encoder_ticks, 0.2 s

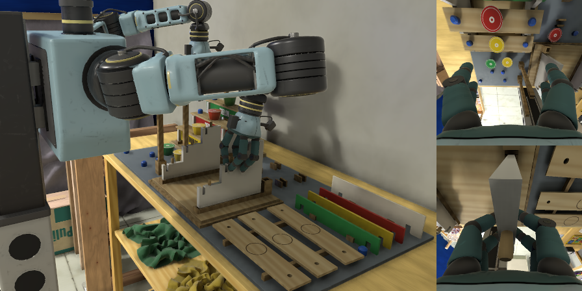R joints 103 42 -108 112 -71 81 -25, 378 -126 126, -24 3 -97, 0 -100 -3, 4, tips 19 -10 129, 19 11 131, -19 10 131, -19 -10 130. L joints 111 51 -95 97 -75 100 -43, 479 232 269, 0 0 -100, 0 -100 0, 112, tips 19 66 131, 19 -66 131, -19 -66 131, -19 66 131. Torso joints 674. Base. Camera -164 -862 477, 53 79 -31, 84 -55 3
3217,2522,817,3318,1241,2975,1765,4,19,-10,129,19,11,131,-19,10,131,-19,-10,130,3313,2626,973,3152,1192,3187,1559,112,19,66,131,19,-66,131,-19,-66,131,-19,66,131,674,0,0,2048

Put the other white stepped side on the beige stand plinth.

3204,2521,809,3316,1228,2962,1763,0,19,16,114,19,-28,101,-19,-29,101,-19,27,102,3312,2624,972,3149,1192,3186,1558,112,19,66,131,19,-66,131,-19,-66,131,-19,66,131,674,0,0,2048
